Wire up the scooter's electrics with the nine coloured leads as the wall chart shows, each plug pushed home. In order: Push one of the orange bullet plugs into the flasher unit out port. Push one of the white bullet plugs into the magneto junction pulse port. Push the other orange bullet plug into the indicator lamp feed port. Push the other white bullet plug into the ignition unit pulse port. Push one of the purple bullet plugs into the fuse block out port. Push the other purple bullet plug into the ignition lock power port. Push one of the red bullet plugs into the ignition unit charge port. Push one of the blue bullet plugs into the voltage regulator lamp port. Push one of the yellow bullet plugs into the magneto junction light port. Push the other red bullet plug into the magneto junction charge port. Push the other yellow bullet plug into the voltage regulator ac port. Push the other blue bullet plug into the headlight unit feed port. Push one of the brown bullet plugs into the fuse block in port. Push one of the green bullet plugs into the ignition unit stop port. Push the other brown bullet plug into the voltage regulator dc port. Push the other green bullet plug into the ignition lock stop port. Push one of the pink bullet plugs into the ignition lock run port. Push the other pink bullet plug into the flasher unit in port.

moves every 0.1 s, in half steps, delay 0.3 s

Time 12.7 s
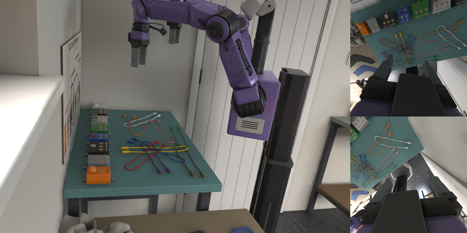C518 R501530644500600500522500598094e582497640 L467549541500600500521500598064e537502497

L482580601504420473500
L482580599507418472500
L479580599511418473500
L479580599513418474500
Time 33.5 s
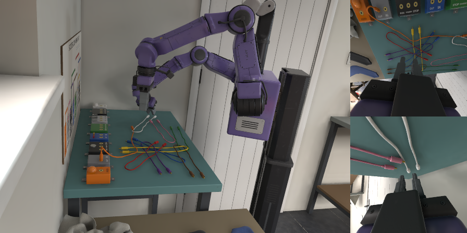C518 R480624629527571565407500538021e532540617 L478584513503600502510497599020e554495510

L523472529496508489500
hold
hold
hold
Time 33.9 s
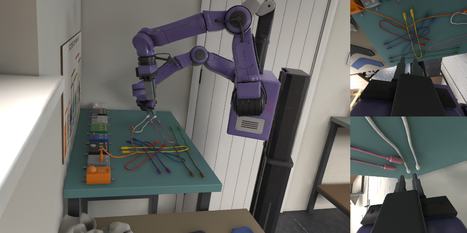C518 R480624629527571566407500538021e532540617 L484575522520598499522497598020e553496511

hold
R509506520
R518512541500498500500
R524526553500496500500
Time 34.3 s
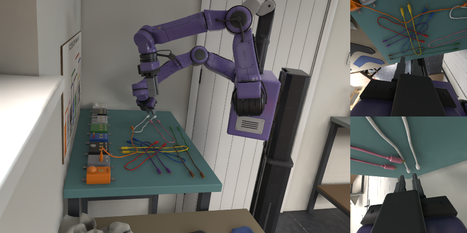C518 R480624629527571566407500538021e532540617 L486573524522598497523497597020e553496511

R524536553
R518540538498496499500
R511536522
R505526509
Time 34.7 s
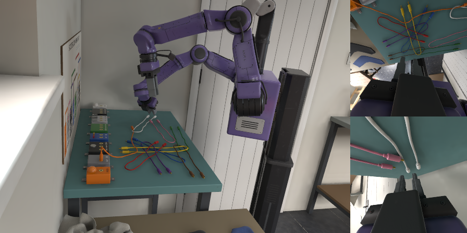C518 R482626633526570566407500537021e533539620 L486573524522598497523497597020e553496511

R502518504
R502512501
R500508500
hold
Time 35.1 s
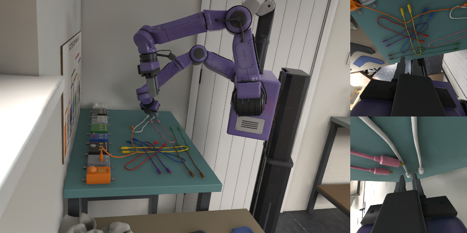C518 R484631638526571566407501536021e532540624 L486573524522598497523497597020e553496511

hold
hold
hold
R500500500
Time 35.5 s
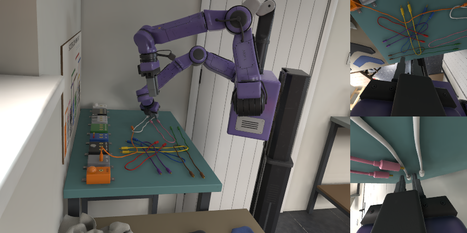C518 R485633638526571566407500536021e532541624 L486573524522598497523498597020e553496511

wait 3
R500498500499500502479
hold
hold
R500500500
hold
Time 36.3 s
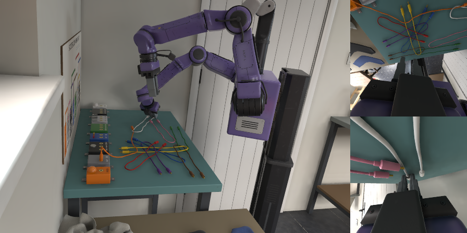C518 R485633638525571566407500536010e532541624 L486573524522598497523498597020e553496511

hold
hold
hold
hold
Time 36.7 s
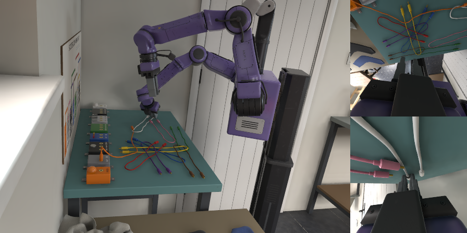C518 R484633638525571566407500536010e532540624 L486573524522598497523498597020e553496511

hold
hold
R500478500
R500456500499502502500
R497428497495506503500
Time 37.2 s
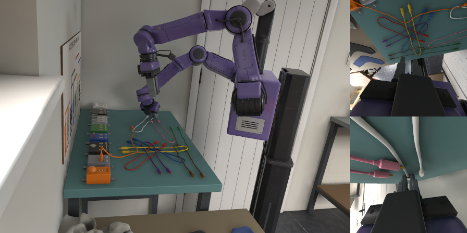C518 R484633638525571566407500536010e532540624 L486573524522598497523498597020e553496511

R492412494488510506500
R486406489477516510500
R480404484467522515500
R472406480462526518500
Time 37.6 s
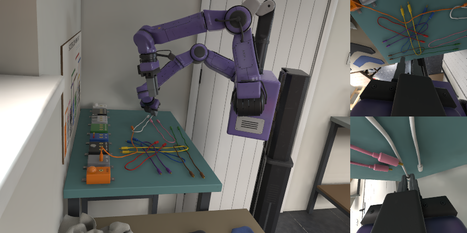C518 R484628638525572565407500536010e533537625 L486573524522598497523498597020e553496511

R465406477460528521500
R460410473458530523500
R453410469459530526500e523478535
R445414466459532528500e519484528
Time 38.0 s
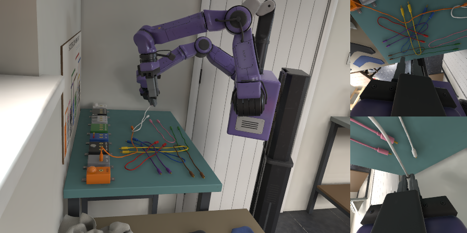C518 R481613636526582551411499545010e538529631 L486573524522598497523497597020e553496511

R439418464459532531500
R429428460459532534500
R419436460461532535500
R406452460463532537500
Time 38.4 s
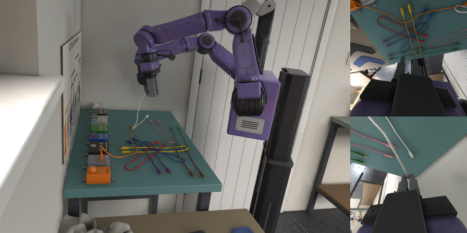C518 R475599632521594528419500559010e542525636 L486573524522598497523498597020e553496511

R399466459464532541500
R392484461466532542500
R388498463468532543500
R386512469469532544500
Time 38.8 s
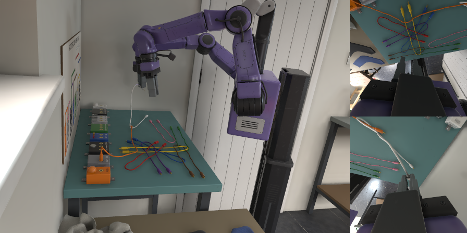C518 R463589626506600506431500572010e542526639 L486573524522598497523498597020e553496511

R386522475471532546500
R390534483475532547500
R394542491478532546500
R402554500479530548500
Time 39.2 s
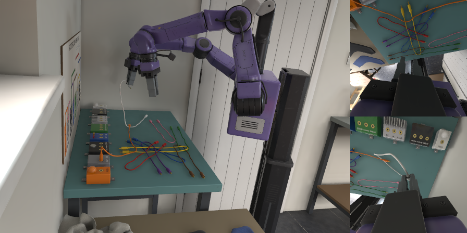C518 R446587620484598489444500583010e538532639 L486573524522598497523498597020e553496511

R411564505481530546500
R421574508483528546500
R431582506486526543500
R446586503489520535500e490540500
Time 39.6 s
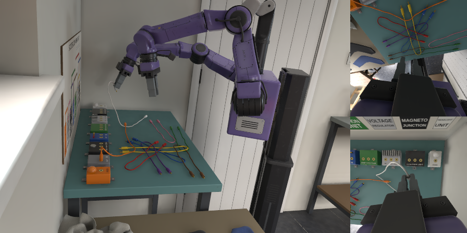C518 R430593618459590482459500591010e535540641 L486573524522598497523498597020e553496511

R460588498491516526500e487532481
R473580496
R483568496498506509500
R490552497
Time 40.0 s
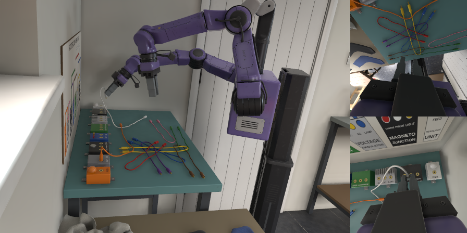C518 R418604619438577483473500596010e534547644 L486573524522598497523498597020e553496511

R494536498
R498522499
hold
hold
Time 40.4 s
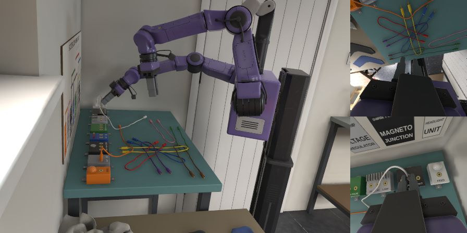C518 R414615619432572484478500597010e531552640 L486573524522598497523498597020e553496511

hold
R500500500
hold
hold
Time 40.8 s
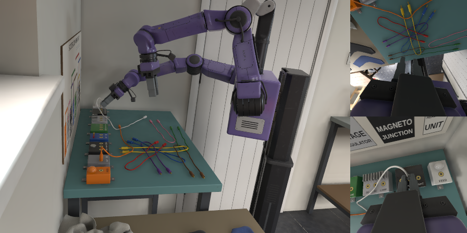C518 R414618619432572484478500597010e531554640 L486573524522598497523498597020e553496511

hold
hold
hold
R500502500500500503500
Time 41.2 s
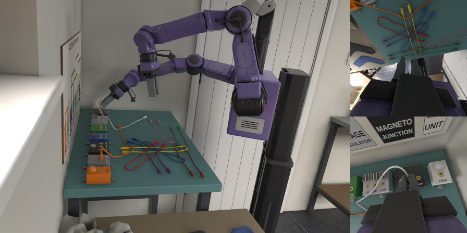C518 R414618619432572484478500597010e531554640 L486573524522598497523498597020e553496511

R500506500
R500512500
R500516500
R500518500
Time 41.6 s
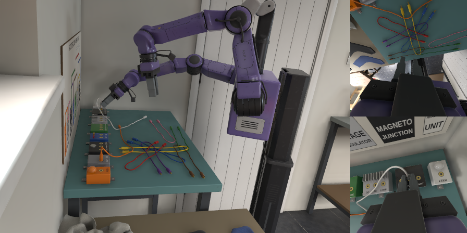C518 R414618619432571484478500597010e531554640 L486573524522598497523498597020e553496511

R500518500
hold
hold
hold
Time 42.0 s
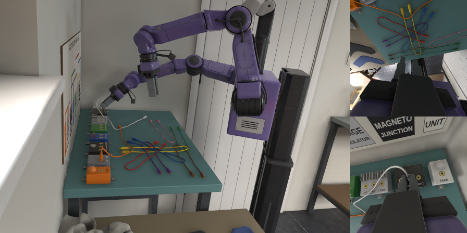C518 R414620619431571484478500597010e531555640 L486573524522598497523498597020e553496511

hold
hold
R500514500
R500520500
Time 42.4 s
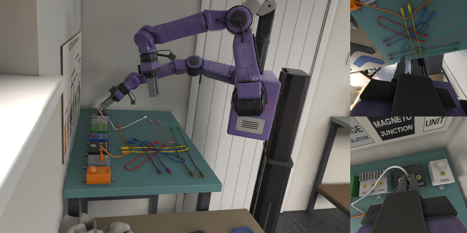C518 R414621619431570484478499597010e531556640 L486573524522598497523498597020e553496511

R500528500
R500532500
R500532500
hold
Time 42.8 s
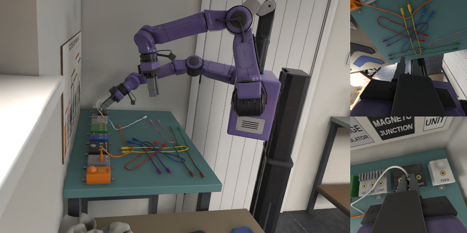C518 R414621619430570484478499597010e531556640 L486573524522598497523498597020e553496511

hold
hold
hold
R500520500 L493504505498498499500
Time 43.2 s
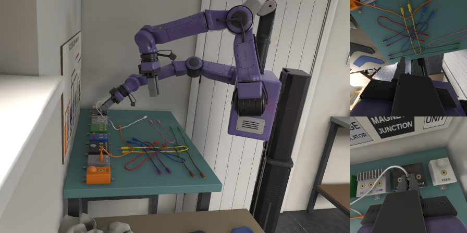C518 R414623619430569484478499597010e531557640 L486573524522598497523497597020e553496511

R500512500 L483516517497494497500
R500504500 L472530534494484495500
R500502500 L459544554495464491500
L451552566496442486500
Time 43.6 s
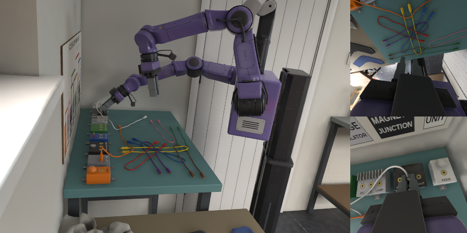C518 R414623619429569484478499597010e531557640 L486573524522598497523498597020e553496512

L449556575498426483500
R500500500500500500510 L448560576501416480500
R500500500500500500506 L448560576504414480500
R503498500 L445560577506412479500
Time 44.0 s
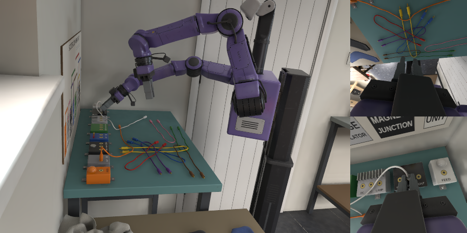C518 R414623619431570484477500597010e531557640 L481578530526597498508500600020e545500516

R514484501 L444560575510412482500
R533466506498498499500 L444558575512410482500e439552505
R561444516501496493500 L442558574515410484500
R588430522503492487500e548382542 L442558574517410485500
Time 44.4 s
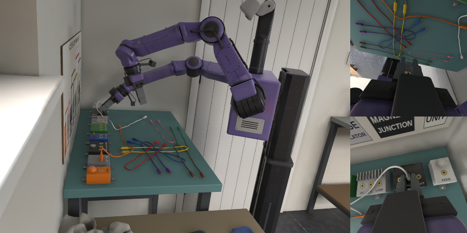C518 R414623619431570484477500597016e531557640 L473588542534593512465501594020e532508520

R608424526506486477500e561384549 L442558574517410488500
R621424526509480466505 L441558573519410490500
R627430528512476460500 L440560570519410492500
R631434526513472456500 L442562569522410495500
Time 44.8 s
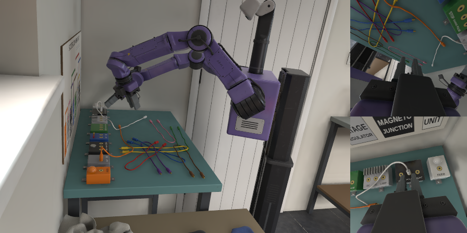C518 R421616620433572483476500597016e535544643 L464597554532588534426501567020e523516521

R632438525515472456500 L444566565523410498500e495516519
R633440526518472455500 L448568561523412500500e497514523
R633440526521472455500 L453574555519420502500
R633440526521472455500 L461576545515432504500
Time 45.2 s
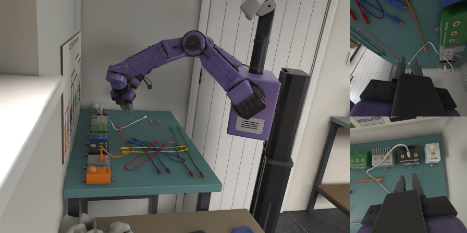C518 R440605625448583481466500594021e545529651 L455606565516583554404501526020e519521522

R632442528522472456500 L474570533509454502500
R632442528524472458500 L484558523506472502500
R632442528526470459500 L493538512
R632440528527470460500
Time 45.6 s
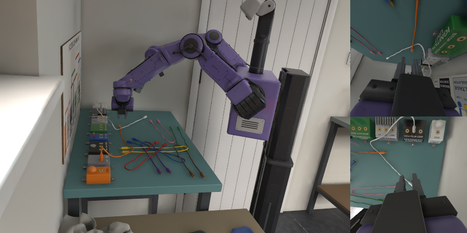C518 R460596629471594484452500588021e554519654 L448617575490576564401501484020e518524525

R633440526529472461500e561446470
R632440528530472463500
R629442528531474466500
R624444526527478470500
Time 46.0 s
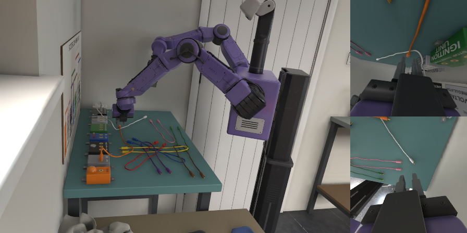C518 R480587633492599494439500579021e564511653 L446624578482574565404501472020e516527526

R606452522519484477500
R584462517513490484500
R555476511
hold
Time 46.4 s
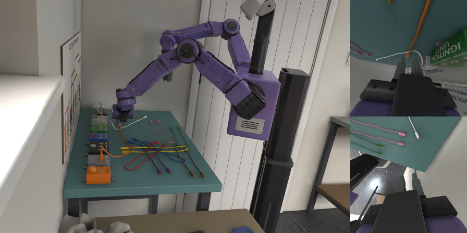C518 R500578637509599509429500570021e574503649 L446625578482574565404501472020e516527526

hold
hold
hold
hold
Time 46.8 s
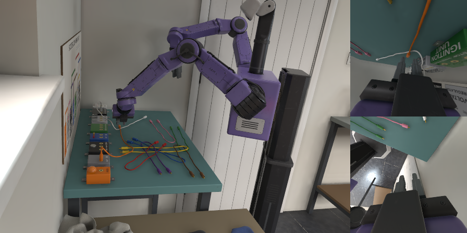C518 R510574639515598514426501567021e582500648 L446624578482574565404501472020e516527526

L495506522499502502500
L490514541499504502500
L487528554499506502500e482540516
L487538551e479546514
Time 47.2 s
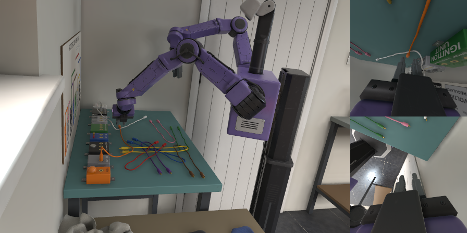C518 R511573640515598515426502567021e582500648 L446625578482574565404501472020e516527526

L491540536
L494534521
L498522509
L500512503500500500500
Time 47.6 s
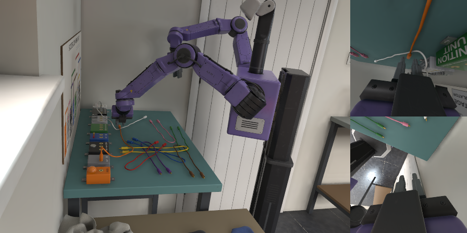C518 R511574640515598515426502567021e582500648 L444629585483575564403500474020e514532529

hold
hold
hold
hold
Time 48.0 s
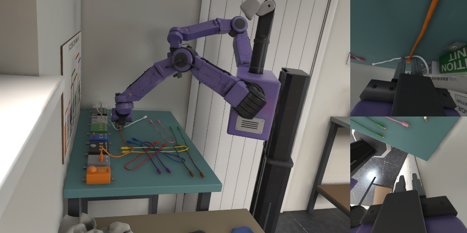C518 R511573639515598515426502567021e582500648 L444632587483574565403500475020e513536529

hold
L500502500500500500480
hold
hold
R500500500
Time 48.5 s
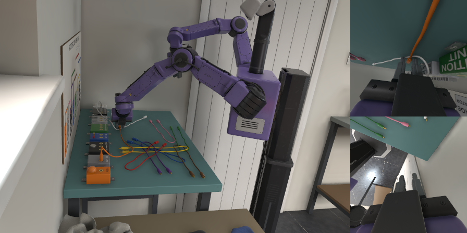C518 R511573639515598515426502567021e582500648 L444632587483574565403500475020e512536529

hold
hold
hold
L497484500
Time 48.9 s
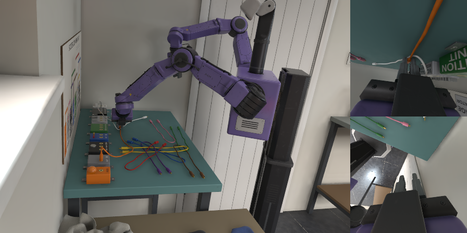C518 R511573640515598515426502567021e582500648 L444632587483574565403500475010e512536529

L498464499
L501438496496500499500e520460498
L503422490490500497500e530448498
L508420484487500497500e534446499
L508428478487500497500e531450497
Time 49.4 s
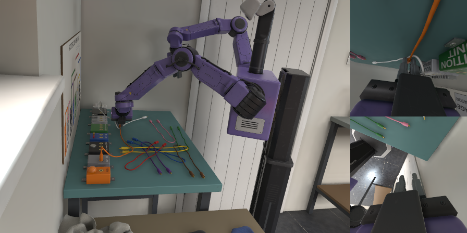C518 R511574640516598515426502567021e582500648 L443630587483574565403500475010e513535529

L505450481e521466496
L503472487494502498500e511482496
hold
hold
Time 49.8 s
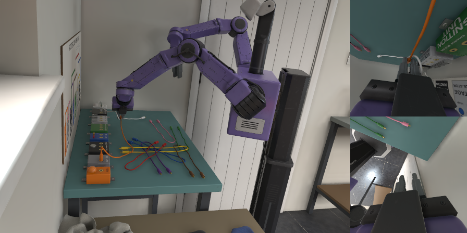C518 R511573640516598515426502567021e582500648 L445618584484578560403499474010e518527529

L500500500500500500500
hold
hold
hold
